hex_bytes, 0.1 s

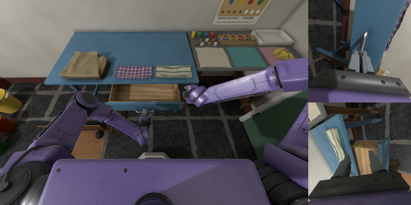R 199 563 392, 0 77 64, 0 64 -77, 50. L -66 716 338, -1 38 93, -1 -93 38, 10. Base. Head 0 60. Camera 1438, 0 87 50, 100 0 0

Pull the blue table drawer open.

8008008008008008007697FF7C4791800800800FFF800800800800800
